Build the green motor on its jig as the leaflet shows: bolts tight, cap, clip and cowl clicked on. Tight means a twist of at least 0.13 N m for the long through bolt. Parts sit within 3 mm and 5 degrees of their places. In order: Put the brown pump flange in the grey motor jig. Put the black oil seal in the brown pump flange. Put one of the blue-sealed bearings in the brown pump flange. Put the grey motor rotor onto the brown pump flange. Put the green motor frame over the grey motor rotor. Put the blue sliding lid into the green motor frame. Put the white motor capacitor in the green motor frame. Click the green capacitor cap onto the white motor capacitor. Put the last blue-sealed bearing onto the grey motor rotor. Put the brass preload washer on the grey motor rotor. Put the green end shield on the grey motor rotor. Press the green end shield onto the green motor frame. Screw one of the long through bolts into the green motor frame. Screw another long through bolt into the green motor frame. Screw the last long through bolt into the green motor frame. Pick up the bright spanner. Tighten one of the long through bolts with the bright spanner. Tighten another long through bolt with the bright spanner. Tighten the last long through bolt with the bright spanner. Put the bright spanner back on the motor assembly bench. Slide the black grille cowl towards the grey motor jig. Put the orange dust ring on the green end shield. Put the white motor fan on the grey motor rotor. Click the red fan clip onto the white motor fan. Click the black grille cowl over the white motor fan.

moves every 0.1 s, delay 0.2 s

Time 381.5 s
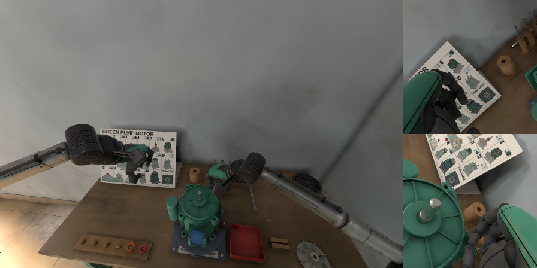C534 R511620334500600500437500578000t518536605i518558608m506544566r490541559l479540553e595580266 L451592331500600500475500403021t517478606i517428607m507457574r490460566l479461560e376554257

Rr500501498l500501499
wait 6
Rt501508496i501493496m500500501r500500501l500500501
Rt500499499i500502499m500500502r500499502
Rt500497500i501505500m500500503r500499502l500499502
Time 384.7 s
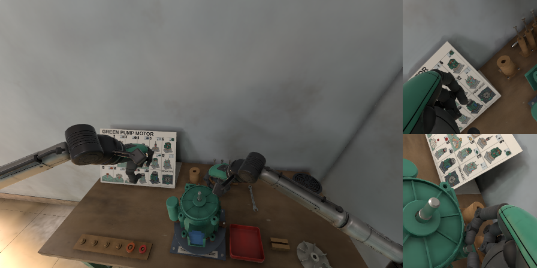C534 R511620334500600500437500578001t511536606i524560608m506544571r490541563l479540557e595580266 L451592331500600500475500403021t517478606i517428607m507457574r490460566l479461560e376554257

Rt496502500
Rt499503500i501497500
Rt504507499i497494499
Rt508510497i494490497
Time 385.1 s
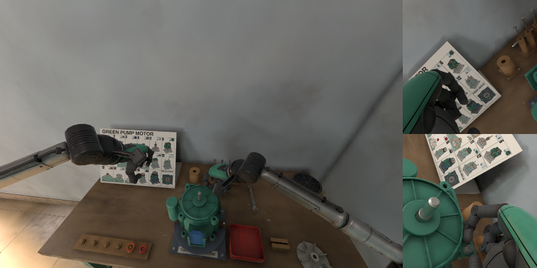C534 R511620334500600500437500578000t507536606i528558607m506544571r490541563l479540557e595580266 L451592331500600500475500403021t517478606i517428607m507457574r490460566l479461560e376554257

Rt508510496i494489495
Rt508506497i496492496
Ri495492495
hold
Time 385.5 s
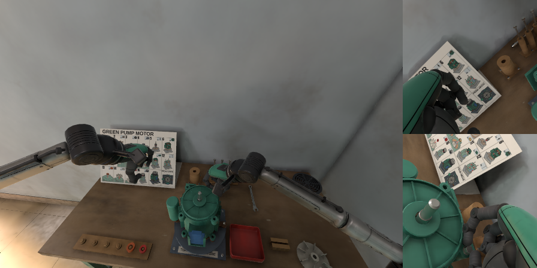C534 R511619335500600500437500578000t510541606i527554608m506544571r490541563l479540557e595580266 L451592331500600500475500403021t517478606i517428607m507457574r490460566l479461560e376554257

hold
Ri498492496
Ri498493496
hold
